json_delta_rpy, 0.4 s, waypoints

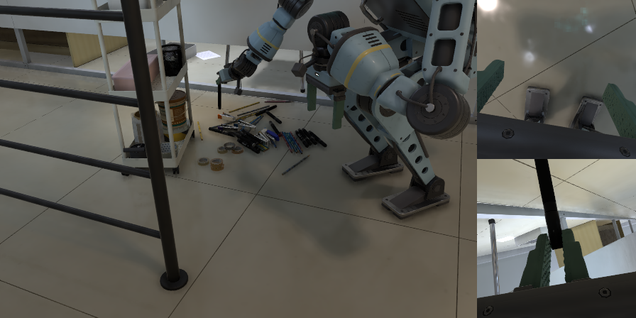R 324 -770 169, 26 -81 -52, 96 26 8, 15. L 336 99 363, 0 0 -100, 0 -100 0, 110. Camera 866 964 812, -29 -82 -49, -93 35 -4

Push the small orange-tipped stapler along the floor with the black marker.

{"right": {"position": {"x": 7.0, "y": -4.6, "z": -8.0}, "rotation": {"roll": -1.7, "pitch": 3.5, "yaw": 3.4}, "grip": 0.08}, "left": {"position": {"x": 0.0, "y": 0.1, "z": -1.0}, "rotation": {"roll": 0.1, "pitch": -0.2, "yaw": 0.0}}}
